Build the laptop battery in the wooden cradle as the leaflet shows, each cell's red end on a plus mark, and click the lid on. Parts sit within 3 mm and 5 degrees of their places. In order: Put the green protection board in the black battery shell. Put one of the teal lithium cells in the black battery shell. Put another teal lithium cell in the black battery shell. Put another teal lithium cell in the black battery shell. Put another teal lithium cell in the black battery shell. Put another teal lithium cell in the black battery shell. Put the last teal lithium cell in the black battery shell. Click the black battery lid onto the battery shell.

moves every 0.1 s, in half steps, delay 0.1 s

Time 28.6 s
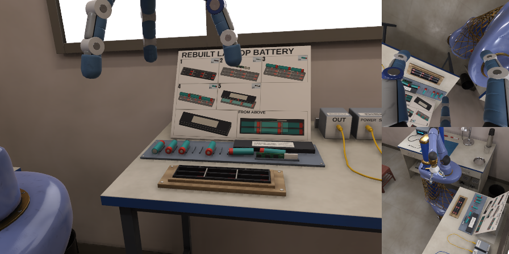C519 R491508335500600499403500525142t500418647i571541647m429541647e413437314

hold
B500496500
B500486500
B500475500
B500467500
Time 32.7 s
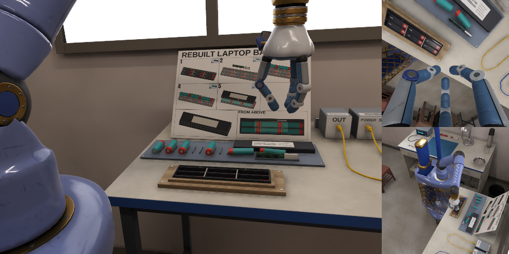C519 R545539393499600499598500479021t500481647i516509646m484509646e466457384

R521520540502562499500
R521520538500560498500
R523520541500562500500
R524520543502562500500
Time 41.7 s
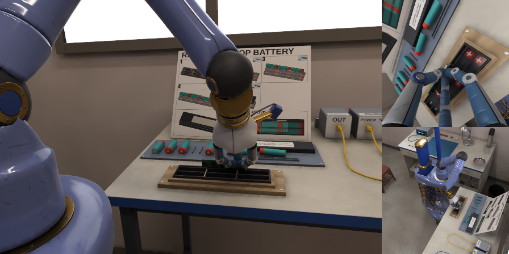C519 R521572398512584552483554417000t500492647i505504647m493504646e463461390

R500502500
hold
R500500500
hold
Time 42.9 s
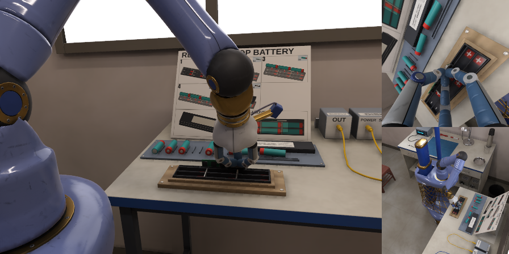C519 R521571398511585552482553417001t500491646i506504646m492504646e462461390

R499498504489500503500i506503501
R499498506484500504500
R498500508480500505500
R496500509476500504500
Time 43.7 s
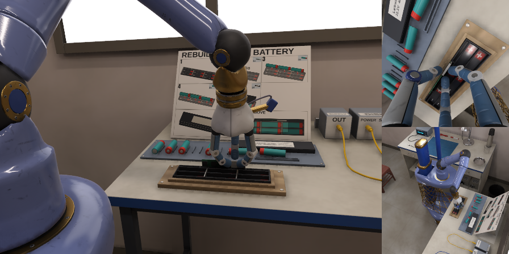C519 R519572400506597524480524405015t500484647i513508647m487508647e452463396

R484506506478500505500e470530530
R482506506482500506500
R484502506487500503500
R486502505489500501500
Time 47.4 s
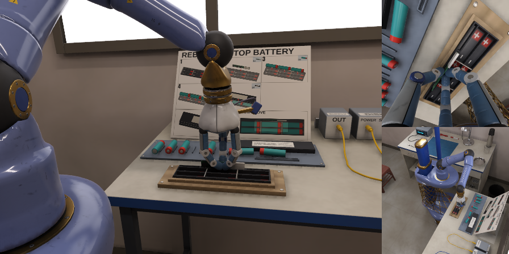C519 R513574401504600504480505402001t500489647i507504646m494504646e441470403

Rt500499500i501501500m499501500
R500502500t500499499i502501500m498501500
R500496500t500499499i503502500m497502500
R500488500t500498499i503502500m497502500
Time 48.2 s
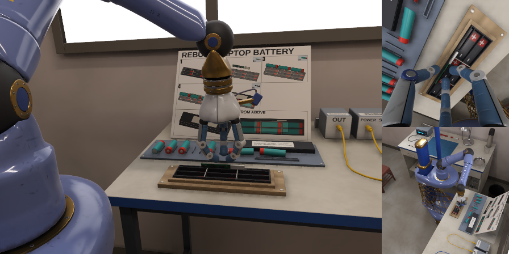C519 R514568403504600505481506402026t500477647i517510646m483510646e440467401

R544476573508494502500e528518511
R549496584512494501500i502501500e541530518
R545518575512494501500
R535532558510496500500
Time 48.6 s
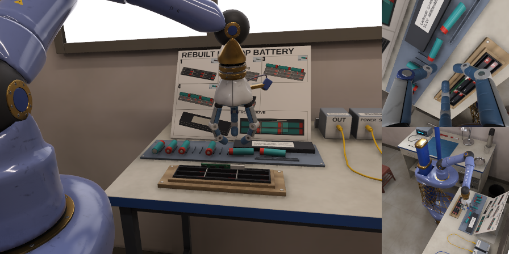C519 R523565419503599511485512402037t500473647i523513647m477514646e446471403

R522536536506498500500
R509532515504498499500
R501520504
R500506500
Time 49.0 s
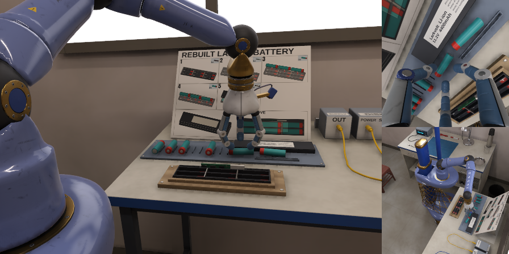C519 R527572426502599515487515402038t500473647i523513647m477514646e453477406

hold
hold
R500510500
R498520501
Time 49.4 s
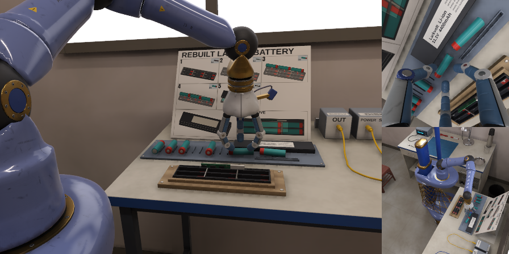C519 R527572426502599515487516402038t500473647i523513647m477514646e453477406

R498524501
R500522500
R502514499
hold
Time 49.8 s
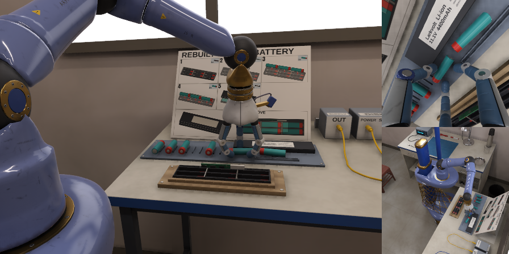C519 R527577426502599515487515402038t500473647i523513647m477514646e454479407

hold
Rt500503500i498499501m501499501
Rt500505500i496498501m503498501
Rt500505500i496498500m504498500
Rt500505500i495497500m505497500
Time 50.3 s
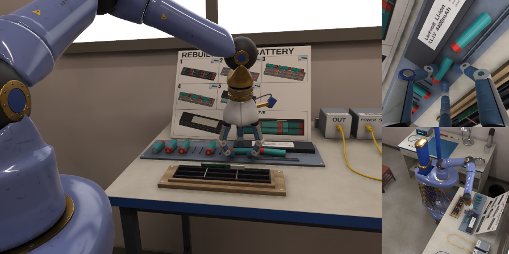C519 R527577426502599515487516402034t500475647i522512647m478513647e454479407

Rt500505500i495497500m505497500
Rt500501500i495498500m504498500
Ri499500500m505497500
Rt500500499m505497499
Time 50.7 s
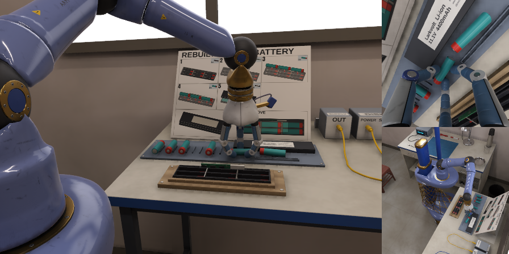C519 R527577426502599515487516402024t500479647i517510647m482510647e454479407

Rm505497499
Rm505497500
Rm504497500
Rm505496500
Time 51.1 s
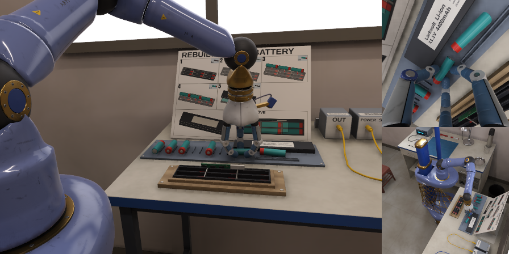C519 R527577426502599515487516402022t500478647i516510647m487509647e454479407

Rm505496500
Rt500504498i496497498m504497497
Rt500509497i491494496m508494495
Rt500512495i487492493m512491491
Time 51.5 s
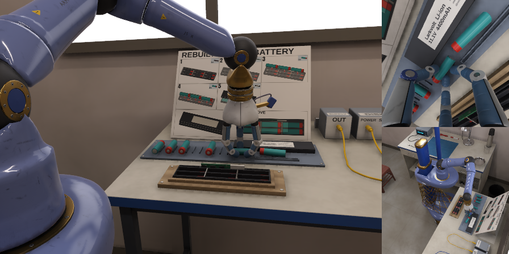C519 R527577426502599515487516402019t500477647i516509647m490507648e454479407

Rt500513495
Ri495494497m507491494
Rt500511495i494494496m508492494
hold
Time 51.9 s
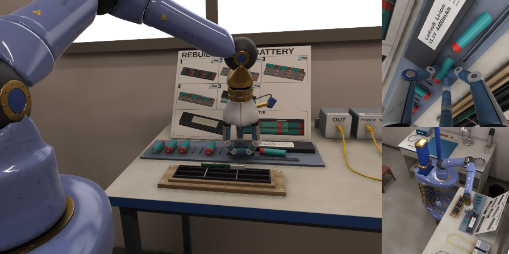C519 R527578426502599515487516402010t500479646i508507644m495506644e454479407

hold
R500482500
R498464500500496500500
R497454497498476500500e494482490
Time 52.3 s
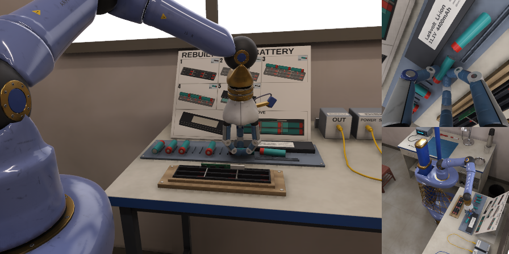C519 R527576426502599515487516402010t500479646i508507644m496507644e454478406

R493452494494454500500
R486462490492442500500
R481474485492438498500
R477484484494436499500
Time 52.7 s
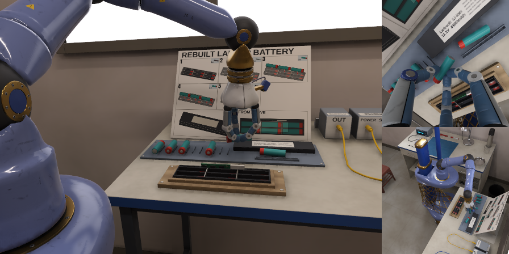C519 R525567424498599512516512402010t500479646i508507644m496507644e453473403

R477490484494436499500
R477492484493438496500e485484492
R477494484493436494500e483486492
R479498485495436495500e484482488
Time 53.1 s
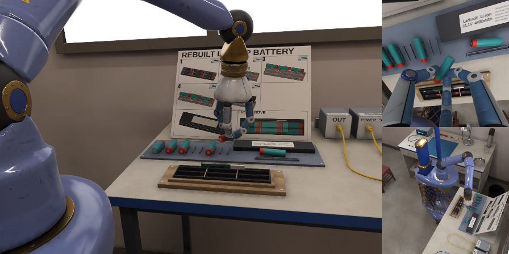C519 R520564421496600506561507421010t500479646i508507644m496507644e450468401

R479498485495438495500
R477498486495438495500
R479498486495438495500
R479500485498438493500
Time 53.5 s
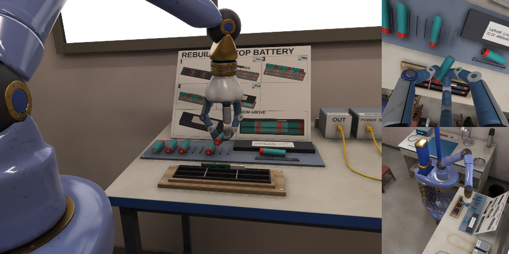C519 R515563417499600501591502460010t500479646i508507644m496507644e447463397

R479500485498436493500
R477498484498436493500
R479500485500438492500
R477500484502438492500e492470467
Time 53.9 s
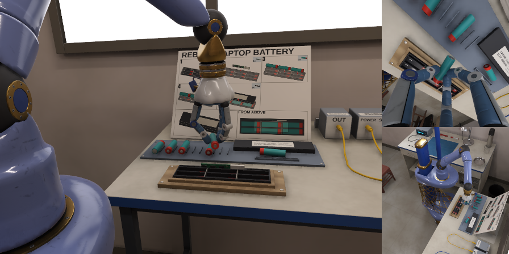C519 R511563414504600500600496508010t500479646i508507644m496507644e444457391

R477500484501436494500
R477502484501436494500
R478502482504438493500
R478502480503438495500
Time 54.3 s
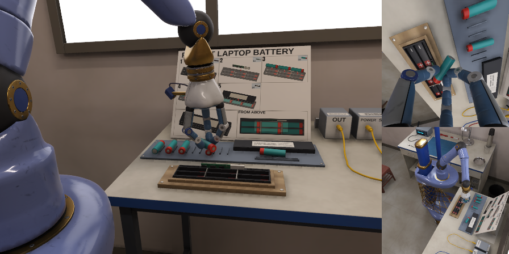C519 R506564410508600504584491554010t500479646i508507644m496507644e444449382

R476506480503436495500
R474512479505438495500
R474516481507440498500
R481522485504448499500
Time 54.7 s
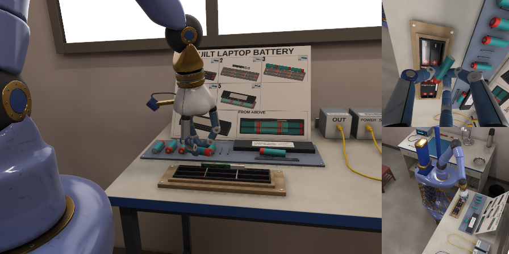C519 R500566406508599512548485586010t500479646i508507644m496507644e447443372

R488526489502462499500
R493516494502480499500
R499504498
hold
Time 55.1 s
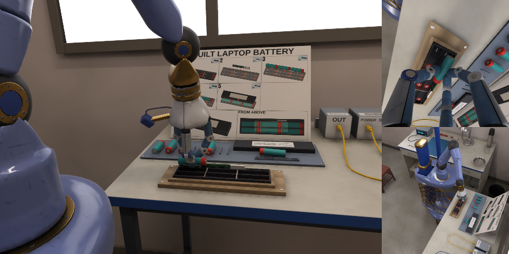C519 R497570404505598517521483596010t500479646i508507644m496507644e452443369

hold
R499504498501502502500
R497510495501504502500
R499514496
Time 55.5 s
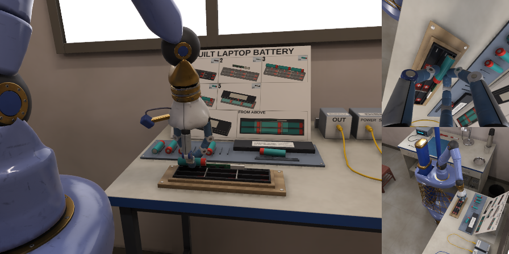C519 R497571404504598517521482596010t500479646i508507644m496507644e453443368

R500514498
R500508500502500500500
hold
hold
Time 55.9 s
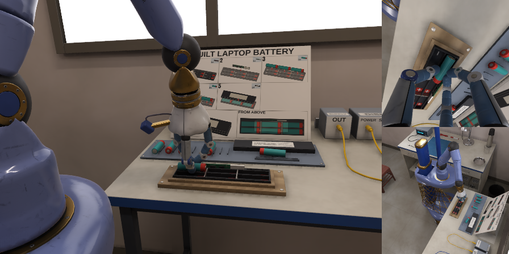C519 R497574403504598518523482596010t500479646i508507644m496507644e455444369

R500500500
Ri494495496m507492495
Rt500507497i499497498m501496497
R500502500t500499499i508502501m490502501
R500500500t500494500i514506503m482507502
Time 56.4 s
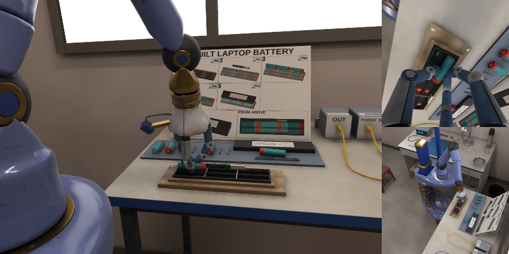C519 R497574403504598518522481596010t500479646i509507644m496507644e455444369

R500498500t500494501i515506503m481507503
R502492500t500495501i509505502m484506503
R504486501m484505504
R505476503500504500500m482506504
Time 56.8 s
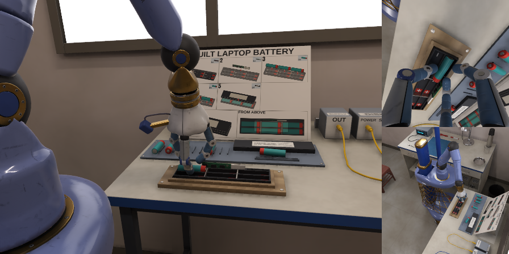C519 R496573403504598518522481596030t500473646i523513646m487510643e455443369

R510466511500512500500m481506505
R518464529500532500500m480506505
R521472547500554500500m480506505e461510534
R524482551498562500500m479507505
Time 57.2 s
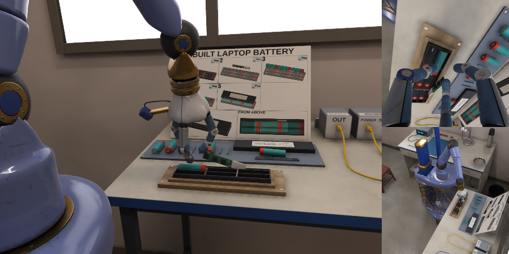C519 R497566406506598518534481592034t500473646i524514646m483511644e450442368

R520492550498564501500m493502502
R518496546500564500500m507498499
R516498545500564500500m511497498
R516500543500564500500
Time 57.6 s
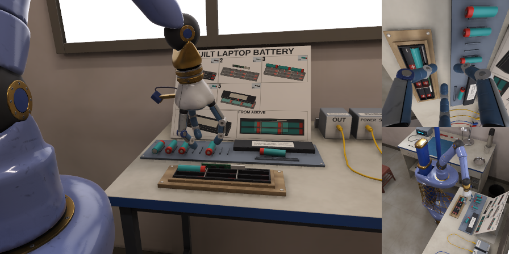C519 R502564417513598512573483566044t500473646i524514646m468516648e442447379

R516502543500564500500
R516504545500564500500m502499500
R518508546500564500500e475560560
R519516548500562498500e485568560
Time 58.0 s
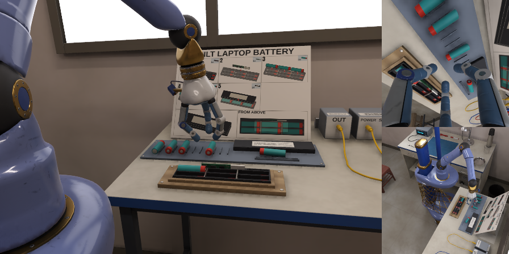C519 R506564426516599504596483523039t500473646i524514646m476514647e436457393

R518526546502558499500e497568555
R513532532502546500500
R508530516500528500500
R502518507502512500500
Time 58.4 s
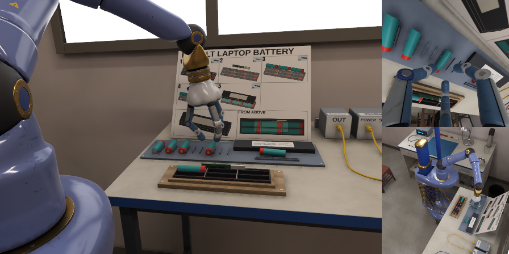C519 R510570435517598496597483481038t500473646i524514646m477514647e434472404

hold
hold
hold
hold
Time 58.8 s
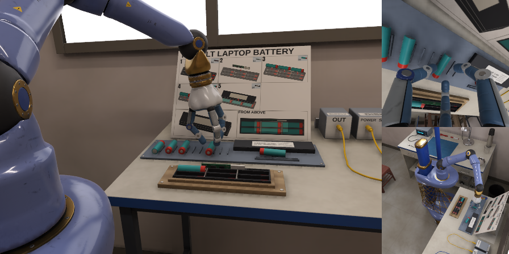C519 R510572436517599496595483475038t500473646i524514646m477514647e435474406

R502508499
R504516499
R502520499
R500520500
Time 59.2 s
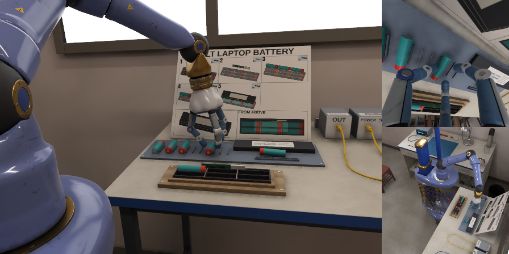C519 R511574436517599496595483475038t500473646i524514646m477514647e436475406

R500514500
hold
hold
hold
Rt500505500i496498500m505497500
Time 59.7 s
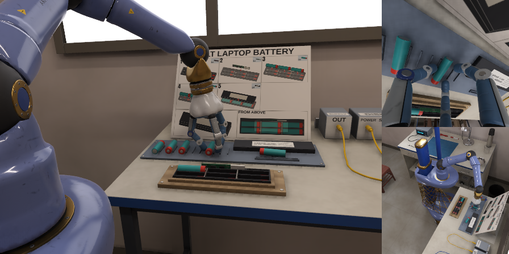C519 R511577436517599496595483476038t500473646i524514646m477514647e436476407

hold
Rt500502500i496497500m505497500
Rt500499500i496497500m505497500
Rt500498500i496497500m505497500
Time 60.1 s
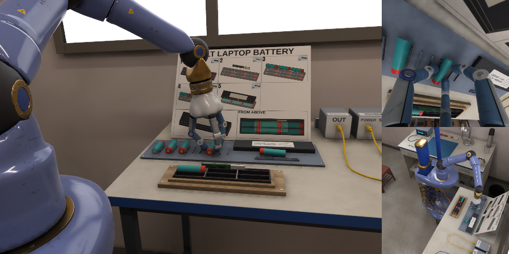C519 R510577436517599496595483476030t500476647i520512647m481511647e436476407

Ri496498500m505497500
Ri495498500m505497500
Ri495498500m505497500
Ri495497500m505497500
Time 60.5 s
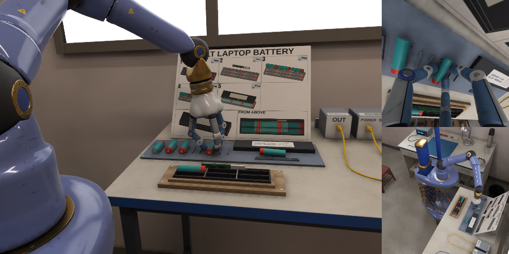C519 R511577436517599496595483476023t500474647i515509647m487508647e436476407

Ri495497500m506497499
Ri495497500m506496499
Ri495497500m506496499
Ri495497500
